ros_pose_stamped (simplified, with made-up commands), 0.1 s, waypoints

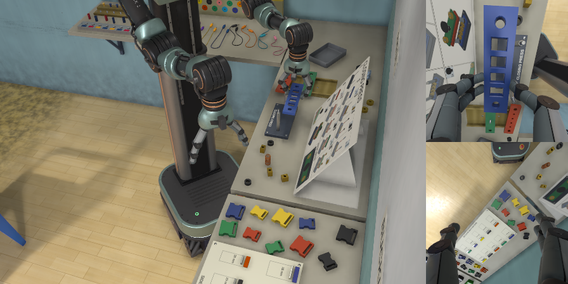R 619 -172 322, 0 0 -100, 0 100 0, 126, tips 0 -75 146, 12 74 147, -12 74 147. L 325 271 146, 0 0 -100, -71 -71 0, 38, tips 0 28 145, 12 -27 146, -12 -27 147. Base. Camera 1375 -484 1102, -68 27 -68, 43 90 -8
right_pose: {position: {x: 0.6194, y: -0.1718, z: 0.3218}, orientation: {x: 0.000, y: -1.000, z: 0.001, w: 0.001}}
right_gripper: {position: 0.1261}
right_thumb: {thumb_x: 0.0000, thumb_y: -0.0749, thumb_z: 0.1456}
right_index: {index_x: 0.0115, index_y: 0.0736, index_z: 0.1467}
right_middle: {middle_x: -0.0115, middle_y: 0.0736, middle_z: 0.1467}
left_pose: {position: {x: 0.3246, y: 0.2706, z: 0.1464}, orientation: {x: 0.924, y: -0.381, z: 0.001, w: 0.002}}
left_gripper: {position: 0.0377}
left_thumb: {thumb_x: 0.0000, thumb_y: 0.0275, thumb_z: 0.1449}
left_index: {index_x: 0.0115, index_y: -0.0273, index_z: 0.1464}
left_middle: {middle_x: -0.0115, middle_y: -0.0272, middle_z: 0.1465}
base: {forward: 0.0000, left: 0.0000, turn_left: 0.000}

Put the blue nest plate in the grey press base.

right_pose: {position: {x: 0.6193, y: -0.1712, z: 0.3220}, orientation: {x: 0.000, y: -1.000, z: 0.000, w: 0.000}}
left_pose: {position: {x: 0.2892, y: 0.2583, z: 0.1407}, orientation: {x: 0.924, y: -0.381, z: 0.002, w: 0.002}}
left_gripper: {position: 0.0235}
left_thumb: {thumb_x: 0.0000, thumb_y: 0.0010, thumb_z: 0.1346}
left_index: {index_x: 0.0115, index_y: -0.0054, index_z: 0.1386}
left_middle: {middle_x: -0.0115, middle_y: -0.0057, middle_z: 0.1399}
base: {forward: 0.0001, left: 0.0002, turn_left: -0.001}
